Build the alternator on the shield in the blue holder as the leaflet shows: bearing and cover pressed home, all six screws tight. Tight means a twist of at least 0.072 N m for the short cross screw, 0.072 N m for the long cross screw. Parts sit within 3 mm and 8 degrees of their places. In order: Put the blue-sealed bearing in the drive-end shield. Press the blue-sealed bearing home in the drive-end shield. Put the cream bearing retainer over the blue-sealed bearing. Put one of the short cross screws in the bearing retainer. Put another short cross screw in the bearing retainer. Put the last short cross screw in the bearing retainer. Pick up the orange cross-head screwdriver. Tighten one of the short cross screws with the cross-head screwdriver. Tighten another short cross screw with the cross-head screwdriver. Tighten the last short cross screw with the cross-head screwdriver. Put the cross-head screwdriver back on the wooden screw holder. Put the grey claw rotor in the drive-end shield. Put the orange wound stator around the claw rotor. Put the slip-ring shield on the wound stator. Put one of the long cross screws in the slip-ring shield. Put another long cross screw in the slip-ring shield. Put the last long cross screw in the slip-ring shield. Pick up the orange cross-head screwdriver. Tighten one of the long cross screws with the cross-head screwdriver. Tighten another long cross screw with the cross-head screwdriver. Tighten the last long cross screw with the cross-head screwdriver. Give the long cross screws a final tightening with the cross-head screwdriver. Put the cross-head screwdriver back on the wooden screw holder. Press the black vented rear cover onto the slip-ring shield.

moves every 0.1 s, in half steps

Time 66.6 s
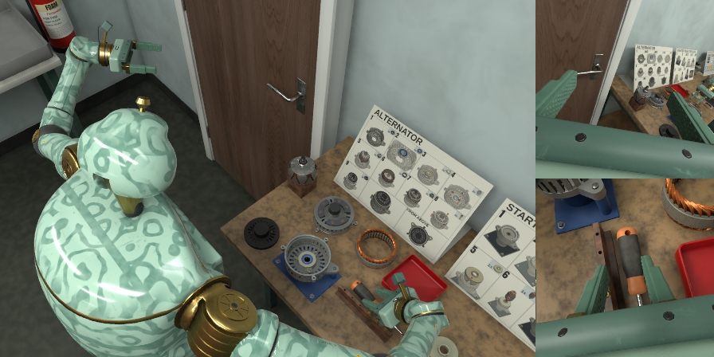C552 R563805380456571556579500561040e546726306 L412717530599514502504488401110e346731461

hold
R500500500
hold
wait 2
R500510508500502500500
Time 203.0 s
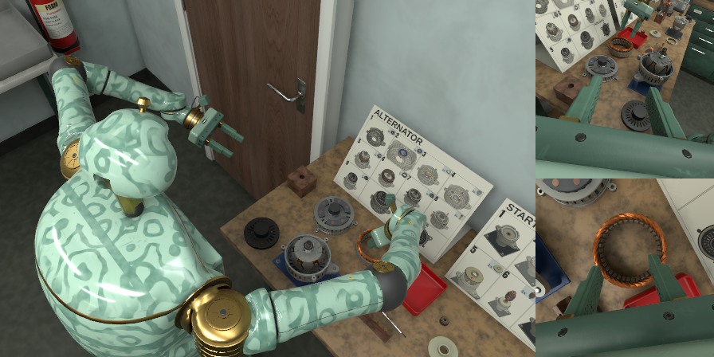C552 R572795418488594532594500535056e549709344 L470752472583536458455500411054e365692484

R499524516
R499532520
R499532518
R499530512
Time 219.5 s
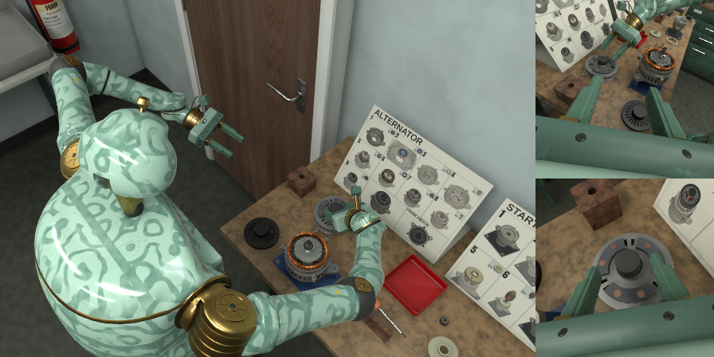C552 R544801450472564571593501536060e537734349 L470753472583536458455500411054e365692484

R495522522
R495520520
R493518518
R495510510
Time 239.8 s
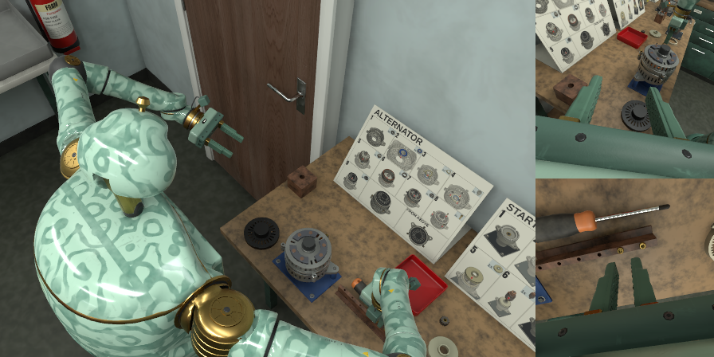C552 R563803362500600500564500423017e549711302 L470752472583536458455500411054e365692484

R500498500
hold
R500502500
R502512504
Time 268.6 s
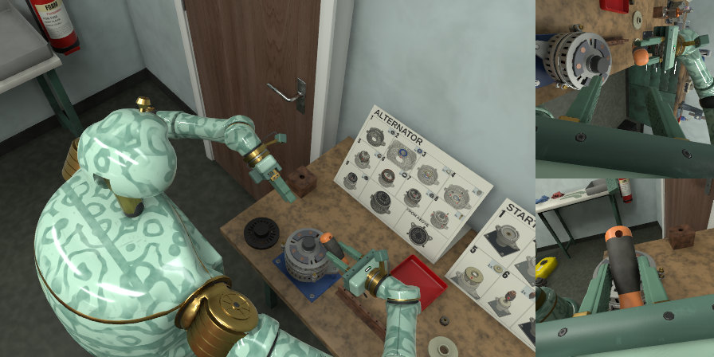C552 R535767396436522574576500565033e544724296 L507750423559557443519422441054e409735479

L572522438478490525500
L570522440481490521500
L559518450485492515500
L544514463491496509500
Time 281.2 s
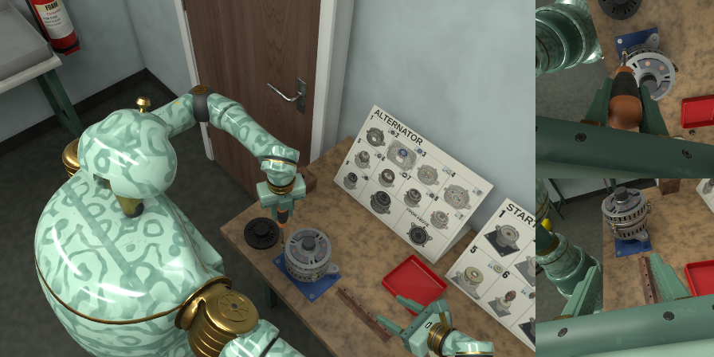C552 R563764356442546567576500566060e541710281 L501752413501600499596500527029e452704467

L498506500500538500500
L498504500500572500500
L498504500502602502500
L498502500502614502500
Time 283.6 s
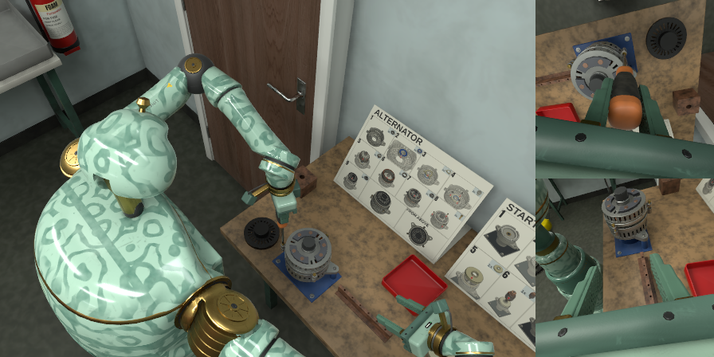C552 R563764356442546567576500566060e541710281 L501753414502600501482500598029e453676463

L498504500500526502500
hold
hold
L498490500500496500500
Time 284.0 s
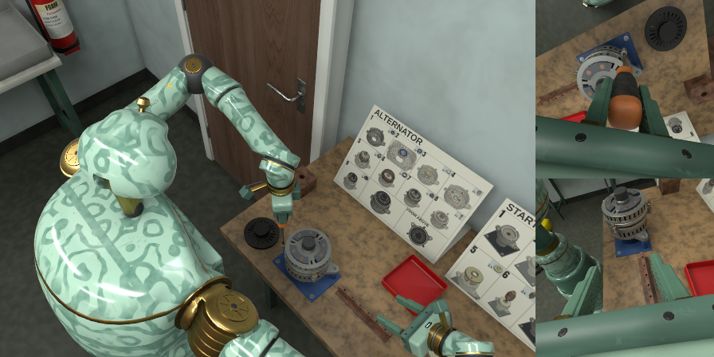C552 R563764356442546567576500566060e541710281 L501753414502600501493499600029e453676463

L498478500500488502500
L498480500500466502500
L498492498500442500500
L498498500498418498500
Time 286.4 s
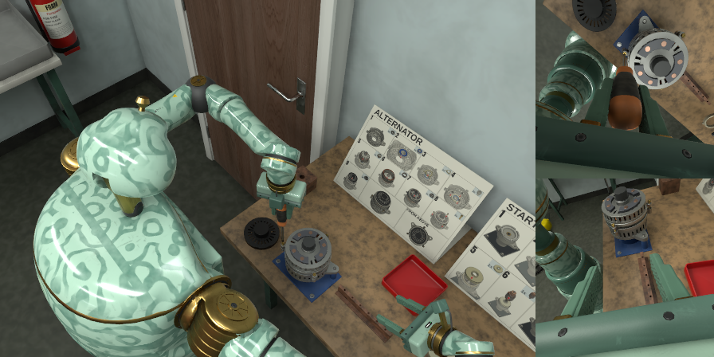C552 R563764356442546567576500566060e541710281 L501751413500600499597499477029e452697467

L498502500498396500500
L498508500498434500500
L500512498500480500500
L498510498500514500500
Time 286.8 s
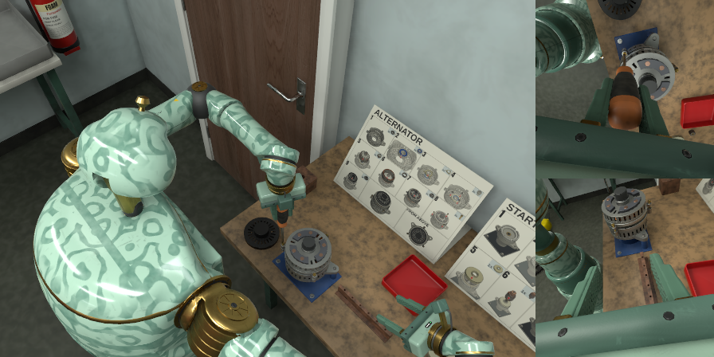C552 R563764356442546567576500566060e541710281 L501753413501600499596500526029e452701467

L498506500500538500500
L498504500500572502500e502490500
L498504500502602502500
L498502500502614502500
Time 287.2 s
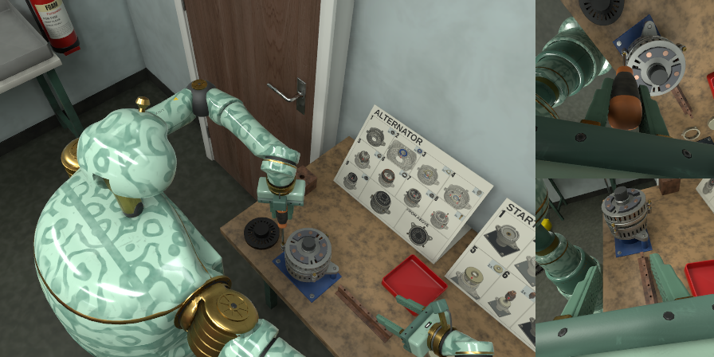C552 R563764356442546567576500566060e541710281 L501753413500600498597499478029e452699467

L498502500502616500500
L498502500502616500500
L498502500502618500500
L500502500502616500500
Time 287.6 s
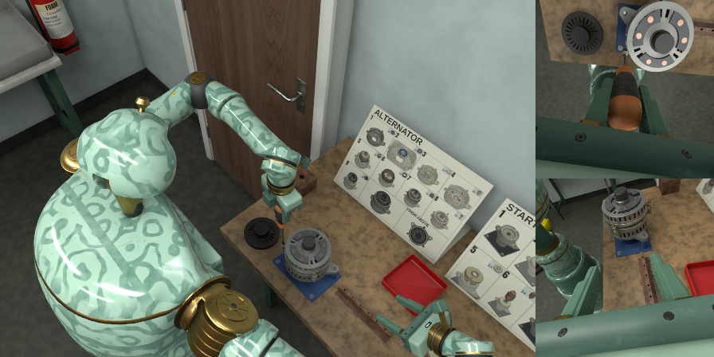C552 R563764356442546567576500566060e541710281 L501753413499600499546499411029e452692467

L500502500502616500500
L500504500502616500500
L500504500502616500500e502482494
L500504502502616500500
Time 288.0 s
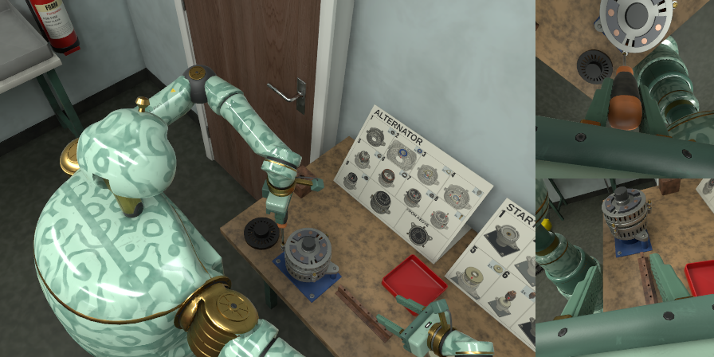C552 R563764356442546567575500566060e541710281 L501753413499600500462500408029e453686465

L500504502500616502500
L500504500500614502500
L500504500502614500500
L498504500500616500500
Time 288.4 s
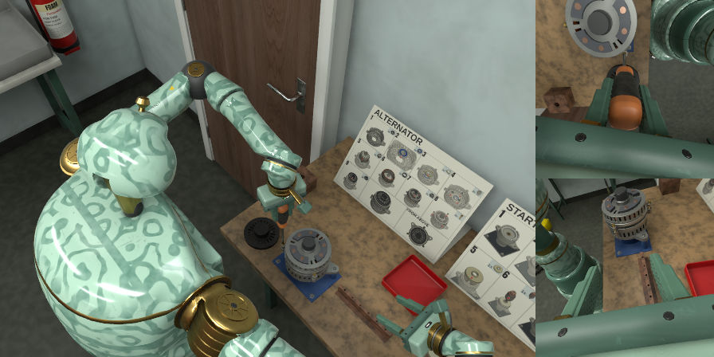C552 R563764356442546567575500566060e541710281 L501753414499600501405500468029e453681464

L500504500500616502500e500494498
L500504500500616502500
L500504500500616502500
L498504500500616502500
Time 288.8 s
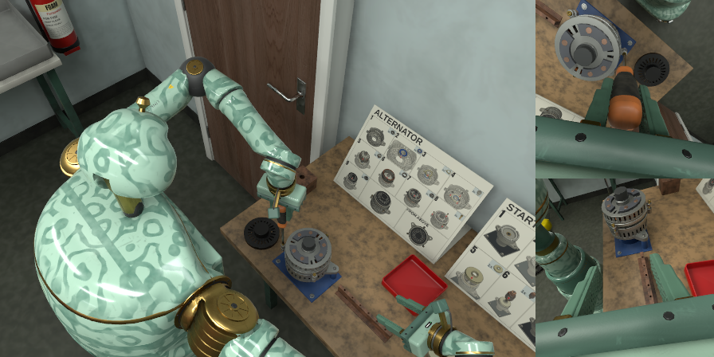C552 R563764356442546567575500566060e541710281 L501753414500600501409500543029e453678463

L498504498502616500500
L498504498502616502500
L498504498502608502500
L498504500500568502500
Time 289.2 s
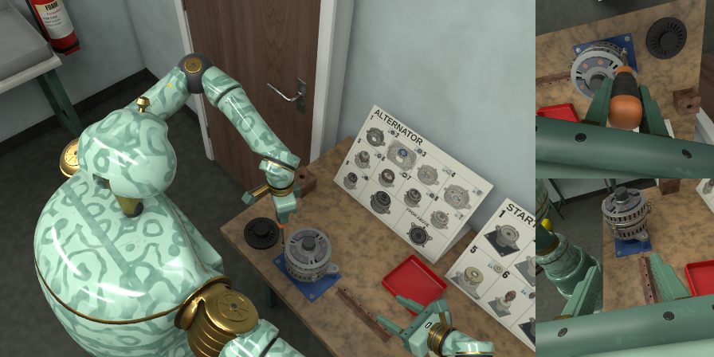C552 R563764356442546567576500566060e541710281 L501753413502600501482499598029e453675462

hold
hold
L498504500500500502500
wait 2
L498490500500496502500
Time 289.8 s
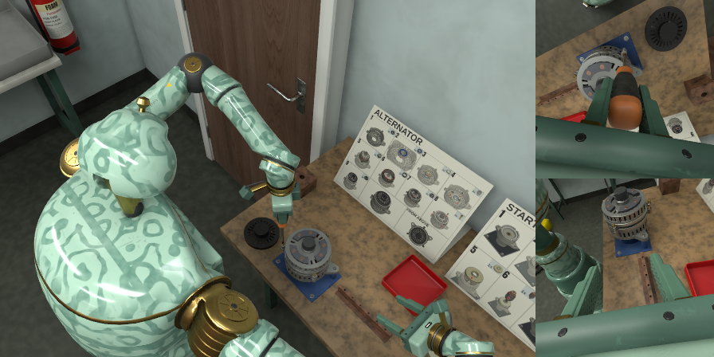C552 R563764356442546567576500566060e541710281 L501753413502600501493500600029e453675462

L498478500500488502500
L498480500500466500500
L498492500500442498500
L498498500498416498500
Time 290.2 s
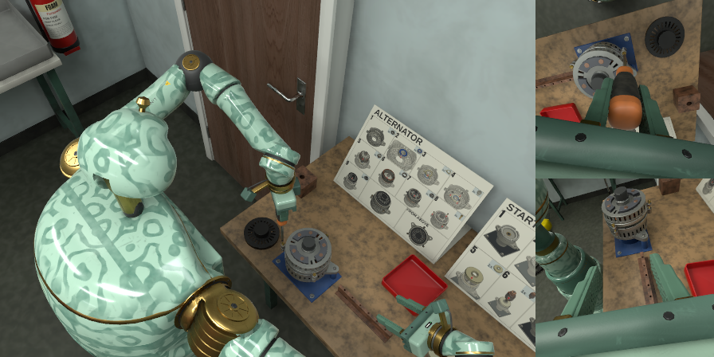C552 R563764356442546567575500566060e541710281 L501750413501600501469499595029e452674462

L500500500498398500500
L500500500498390500500
L498500500498388498500
L498500500500388498500
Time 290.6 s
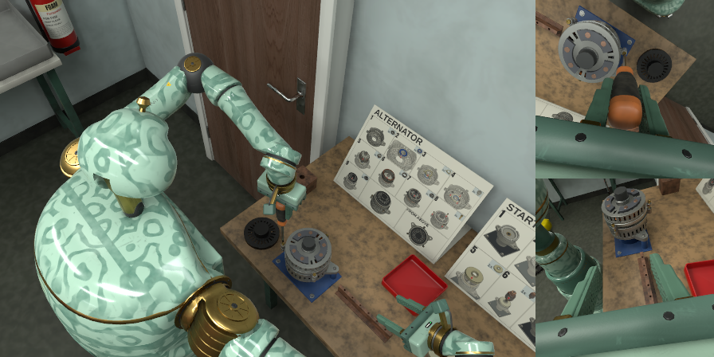C552 R563764356442546567576500566060e541710281 L501751414500600501410500544029e452676463

L498500500500388498500e500520508
L498500498498388498500
L500500500498388498500
L500500500498388500500
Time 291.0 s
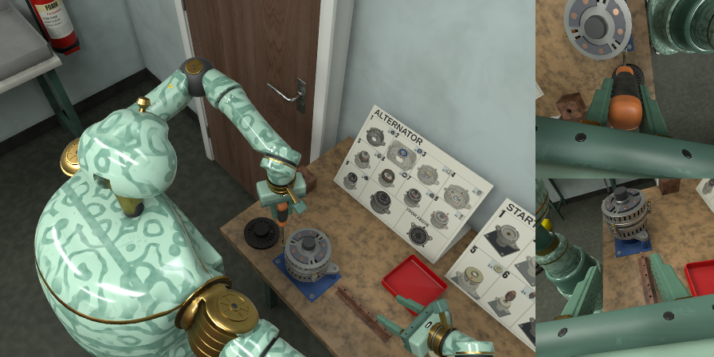C552 R563764356442546567576500566060e541710281 L501751414500600501407500463029e453680464

L498500500500388500500
L498500498500388498500
L500500498500388498500
L500500500498388500500
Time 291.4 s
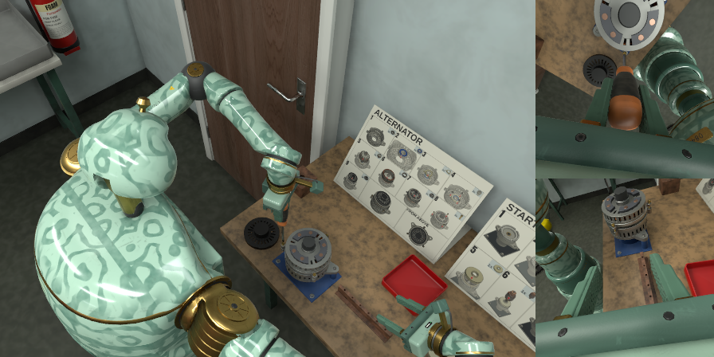C552 R563764356442546567576500566060e541710281 L501751413499600500466500406029e453684465

L498500500498388500500
L498500500500388498500
L498500498500388498500
L500500498498388500500
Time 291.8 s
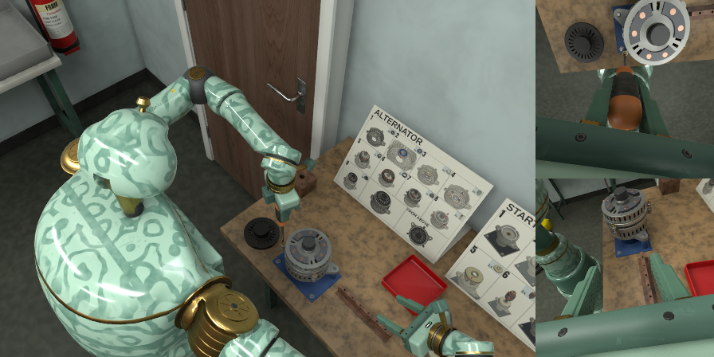C552 R563764356442546567576500566060e541710281 L501751413499600499548500412029e452689466

L500500500498388500500
L500500500500386500500
L498498500500388498500e500534502
L498500498500388498500
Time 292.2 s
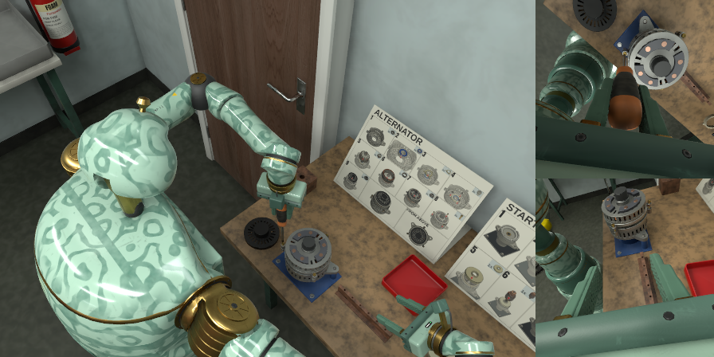C552 R563764356442546567575500566060e541710281 L501751413500600499597500477029e452695467

L500502500498396500500
L500508500498434500500
L498514500500478500500
L498512500500514500500
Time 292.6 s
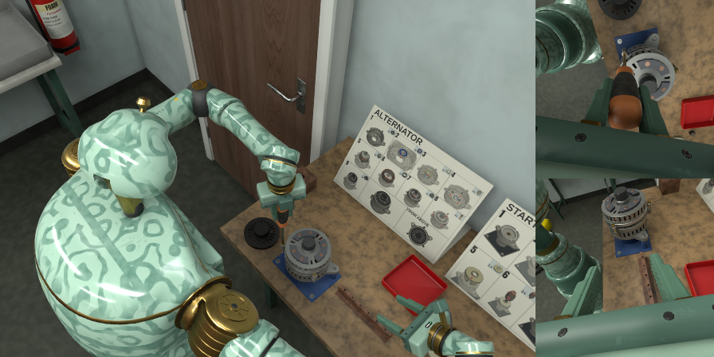C552 R563764356442546567576500566060e541710281 L501753413501600499596500527029e452700467

L498504500500540500500
L498504500502572502500
L498504498502602502500
L498502500502614502500
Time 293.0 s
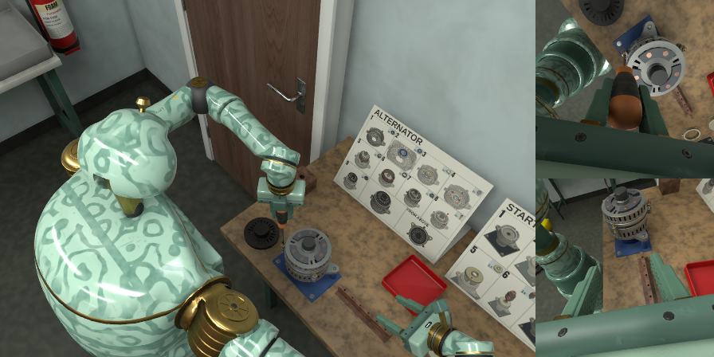C552 R563764356442546567576500566060e541710281 L501753413500600499599500488029e452696467

L498502500502616502500
L498502500502616502500
L498502500502616500500
L498502502502616500500
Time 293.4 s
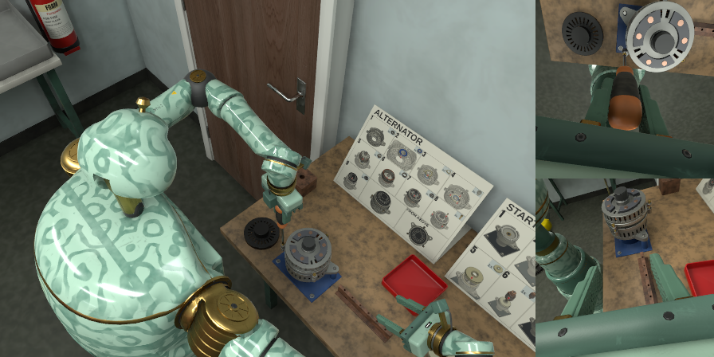C552 R563764356442546567575500566060e541710281 L501753413499600499546500411029e453690466

L498502502502616502500
L500504500502616502500
L500504500502616502500
L498504500502616500500
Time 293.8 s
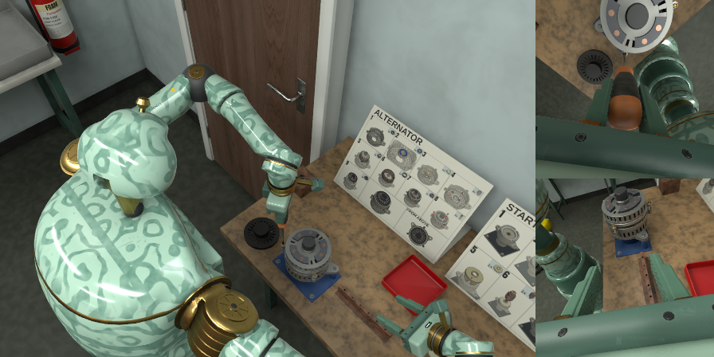C552 R563764356442546567575500566060e541710281 L501753413499600500472500404029e453684464

L498504502500616500500e498490500
L500504502500616502500
L500504500500616502500
L500504500502616502500
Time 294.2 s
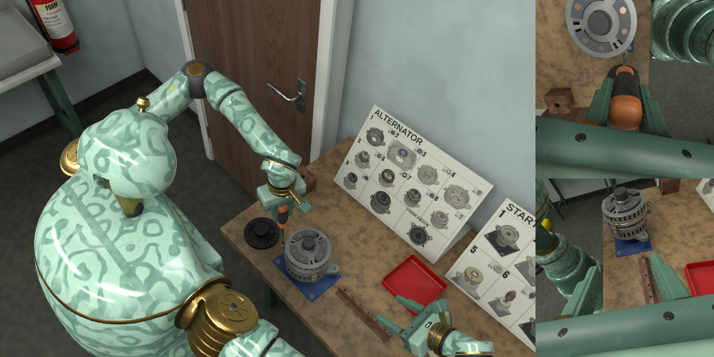C552 R563764356442546567576500566060e541710281 L501753414499600501409500459029e453681464

L498504500502616502500
L498504500500616502500
L498504500500616502500
L498504500502616502500
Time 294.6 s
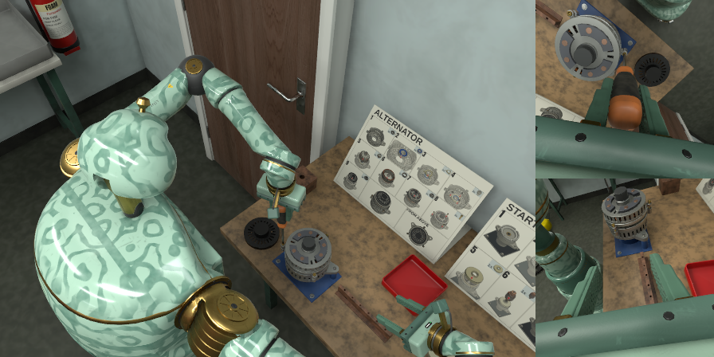C552 R563764356442546567575500566060e541710281 L501753414501600501415500552029e453677463

L498504498502616502500
L498504498502614502500
L498504500502608502500
L498504500500568502500
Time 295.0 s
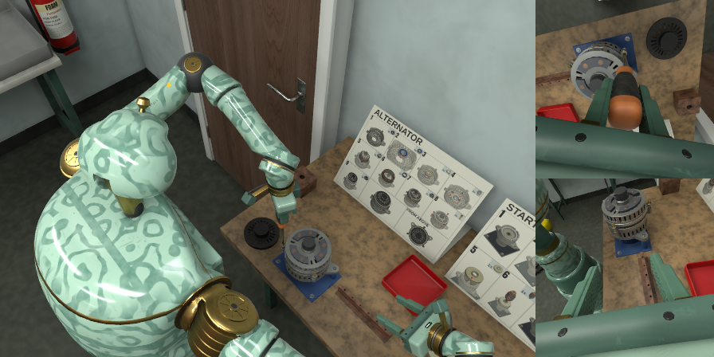C552 R563764356442546567575500566060e541710281 L501753413502600501482500598029e453674462

L498504500500524502500
hold
hold
L498490500500496502500
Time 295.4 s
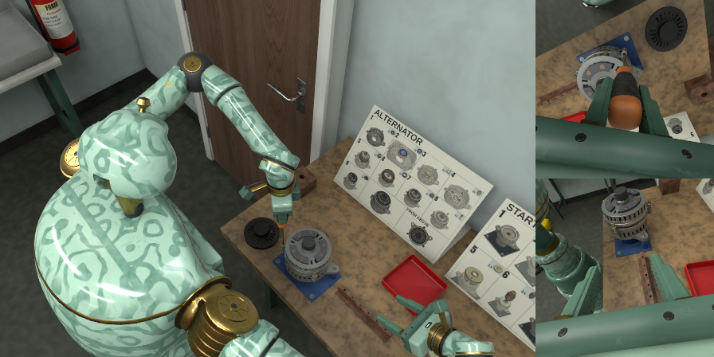C552 R563764356442546567576500566060e541710281 L501754413502600501493500600029e453674462

L498478500500488502500
L498480500498468500500
L498492500498442498500
L498498500500416500500e504514502
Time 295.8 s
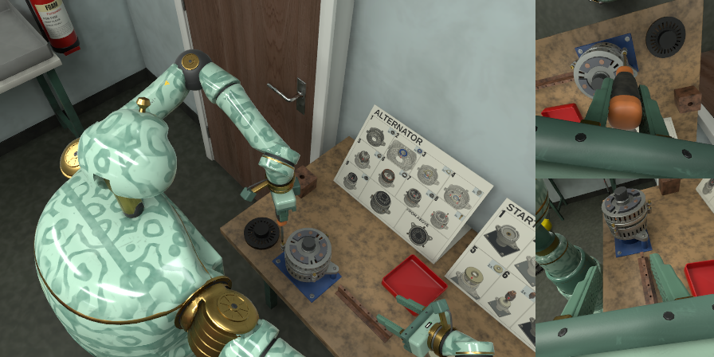C552 R563764356442546567575500566060e541710281 L501751413501600500476500597029e452673462

L500500500500398500500
L500500500498390498500
L500500500498388498500
L498500500498388498500
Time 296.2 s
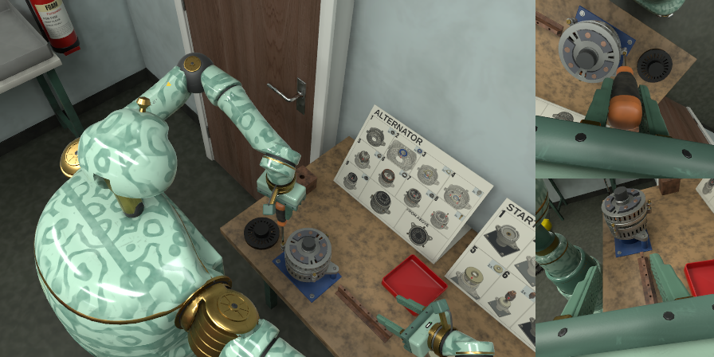C552 R563764356442546567576500566060e541710281 L501751414500600501410500544029e453676463

L498500500500388498500
L498500500500388500500
L498500498498388500500
L500500500498388498500
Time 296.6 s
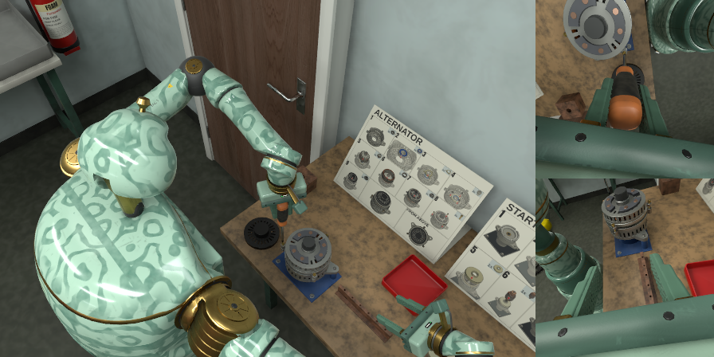C552 R563764356442546567576500566060e541710281 L501751413499600501407499463029e453679463

L498500500500388498500
L498500500500388498500
L498500498500388498500
L500500498498388498500
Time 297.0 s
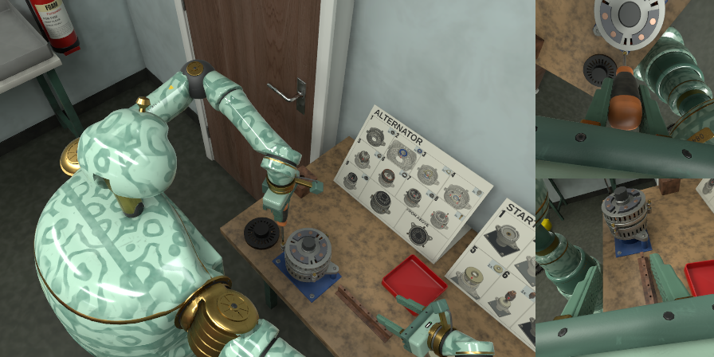C552 R563764356442546567576500566060e541710281 L501751414499600500456500410029e453682465

L500498500498388500500
L498500500498388500500
L500500500500386498500
L500500500500386500500
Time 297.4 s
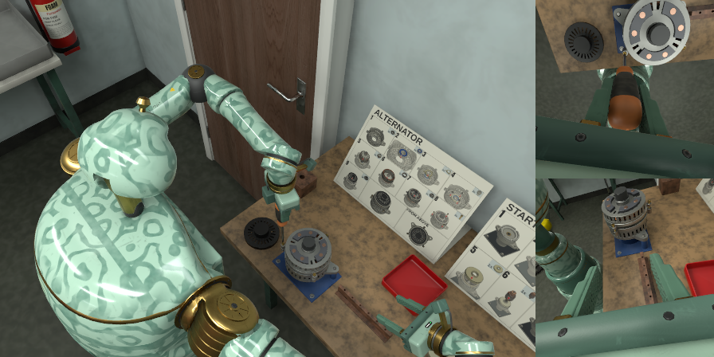C552 R563764356442546567576500566060e541710281 L501751413499600499538500407029e453687466

L500500498498388500500
L498500498498388498500
L498500500500388498500
L498500500500388500500
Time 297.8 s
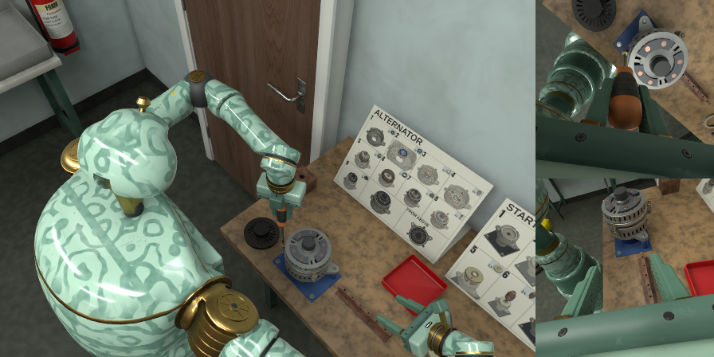C552 R563764356442546567576500566060e541710281 L501751413500600499597499477029e452692467

L500502500498396500500
L500508500498434500500
L498514500500480500500
L498510498500514500500
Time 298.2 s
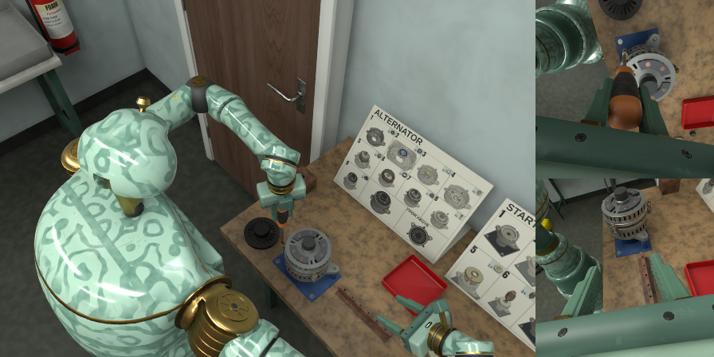C552 R563764356442546567576500566060e541710281 L501753413500600499596500526029e452697467

L498506500502538500500
L498504500502572502500
L498504500502602502500e500484500
L498502500502614502500
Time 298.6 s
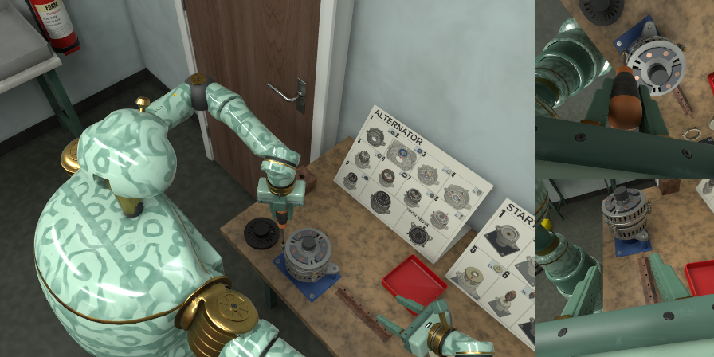C552 R563764356442546567575500566060e541710281 L501754413500600499597500477029e452694467

L498502500502616502500
L498502500502616502500
L498502502502616500500
L498502502502616500500
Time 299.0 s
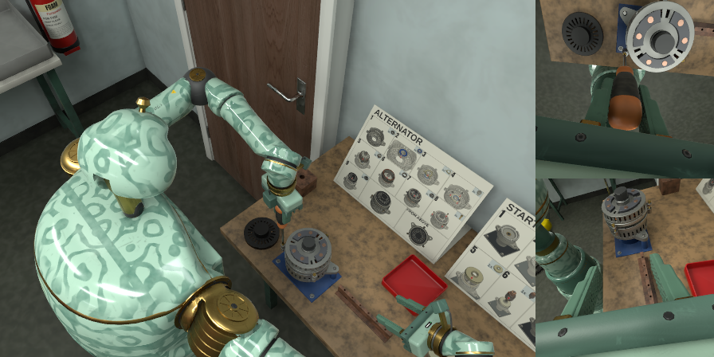C552 R563764356442546567575500566060e541710281 L501754413499600499546500411029e453688466

L498502502502616502500
L500504500502616502500
L500504500502616502500
L498504500502614500500
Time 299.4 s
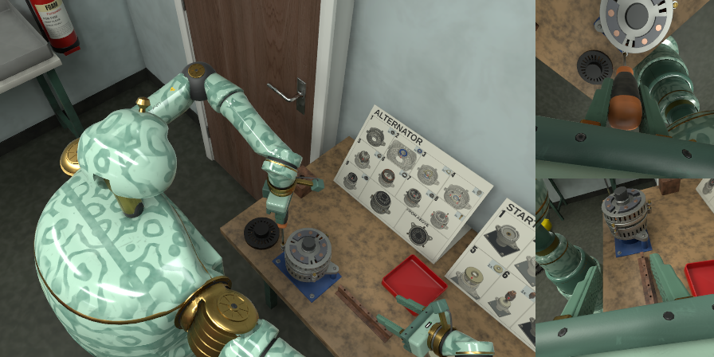C552 R563764356442546567575500566060e541710281 L501754413499600500462500408029e453683464

L498504500500614500500
L500504502500616502500
L500504500502616502500
L500504500502616502500
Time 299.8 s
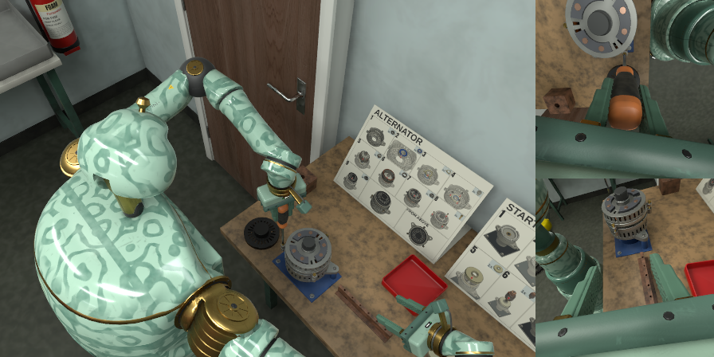C552 R563764356442546567575500566060e541710281 L501754414499600501409500459029e453679463

L498504500500616502500e500494498
L498504500500616502500
L498504500500616502500
L498504498502614502500
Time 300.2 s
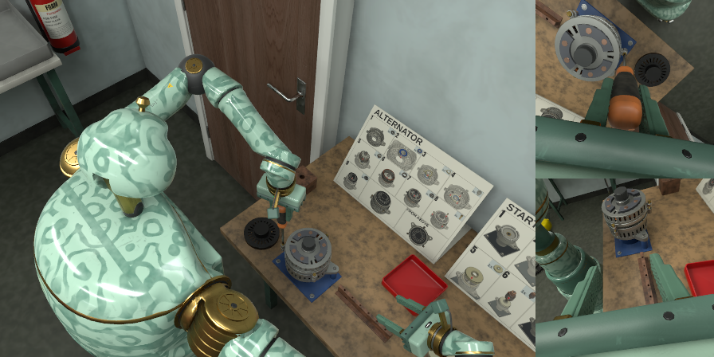C552 R563764356442546567575500566060e541710281 L501754414501600501410500543029e453676462

L498504498502614502500
L498504500502616502500
L498504500500608502500
L498504500500568502500
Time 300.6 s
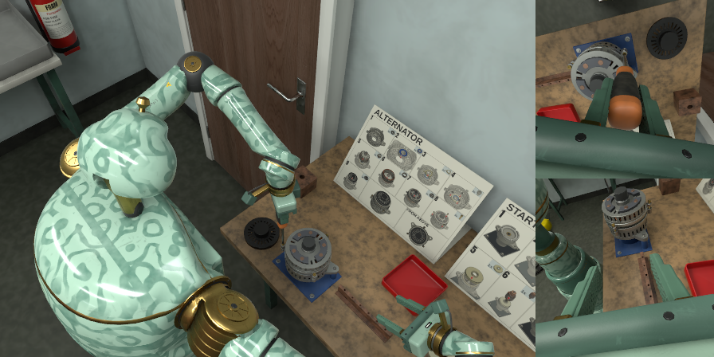C552 R563764356442546567575500566060e541710281 L501754414502600500482500598029e453674462

hold
hold
L498504500500500502500
hold
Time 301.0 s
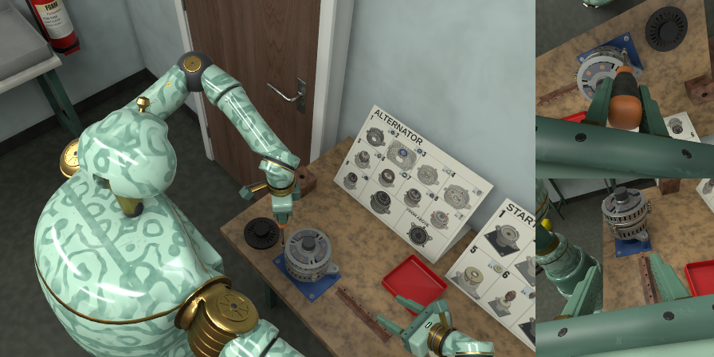C552 R563764356442546567576500566060e541710281 L501754413502600500493500600029e453673461

hold
L498490500500496502500
L498478500500488502500
L498480500500466500500
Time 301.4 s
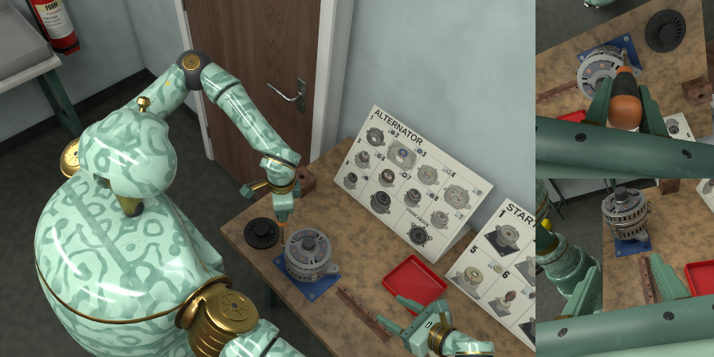C552 R563764356442546567576500566060e541710281 L501751413501600500487500599029e452672461

L498492500500440500500
L498500500498414498500
L500500500498394498500
L498500500498386498500
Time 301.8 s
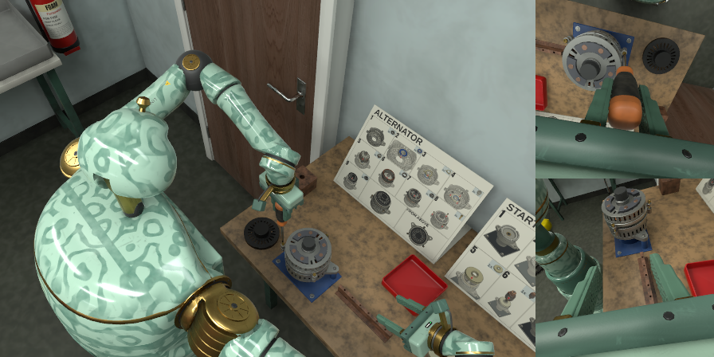C552 R563764356442546567576500566060e541710281 L501751414501600501427500569029e452673462

L498500500500384500500
L498500500500384500500
L500500498498384498500e502520506
L500500500498384498500
